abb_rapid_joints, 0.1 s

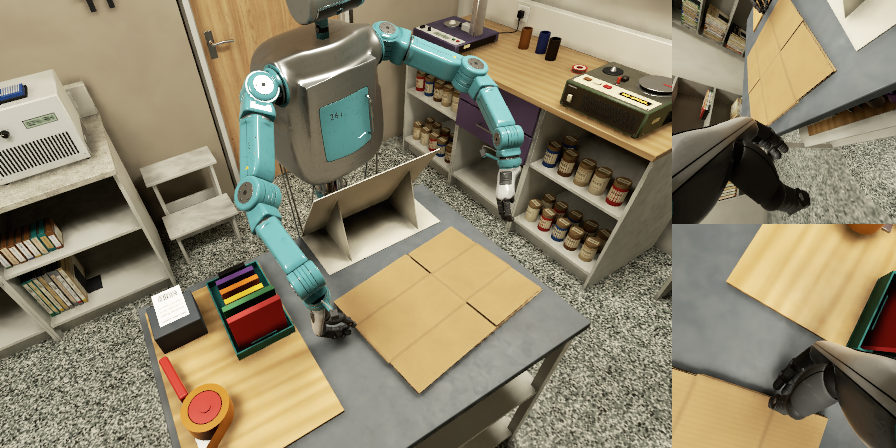R joints 50 37 -31 45 59 -81 106, 558 -399 48, 33 69 -64, -28 -58 -76, 8, tips 15 35 125, 21 58 125, 4 58 125. L joints 70 38 -84 69 75 -43 -40, 596 242 71, 25 31 -92, -43 89 18, 60, tips 16 -9 125, 21 -84 126, 4 -84 125. Torso joints 413. Base. Camera 1026 -753 972, -58 43 -69, 65 76 -7
T_ROB_R: MoveAbsJ [49.9,36.8,-30.6,45.2,59.1,-81.1,106.3], vmax, fine, tool0;
T_ROB_R: g_MoveTo 8.5;
T_ROB_R: Set_thumb [15.0,34.7,124.8];
T_ROB_R: Set_index [21.2,58.0,125.4];
T_ROB_R: Set_middle [3.9,58.5,125.1];
T_ROB_L: MoveAbsJ [69.7,37.5,-84.3,69.5,74.8,-42.9,-39.8], vmax, fine, tool0;
T_ROB_L: g_MoveTo 60.1;
T_ROB_L: Set_thumb [15.8,-9.3,124.9];
T_ROB_L: Set_index [20.7,-84.5,125.7];
T_ROB_L: Set_middle [4.2,-84.4,125.4];
Set_torso [412.9];
Set_base [0.0,0.0,0.0];

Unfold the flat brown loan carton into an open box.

T_ROB_R: MoveAbsJ [51.1,36.2,-30.8,43.7,58.6,-80.9,106.2], vmax, fine, tool0;
T_ROB_R: g_MoveTo 8.2;
T_ROB_R: Set_index [21.2,57.9,125.4];
T_ROB_R: Set_middle [4.1,58.6,125.4];
T_ROB_L: MoveAbsJ [69.6,35.8,-83.8,65.3,81.0,-45.1,-50.9], vmax, fine, tool0;
T_ROB_L: Set_thumb [16.2,-8.9,124.8];
T_ROB_L: Set_index [20.7,-84.7,125.7];
T_ROB_L: Set_middle [4.2,-84.6,125.5];
Set_base [0.2,0.0,0.0];
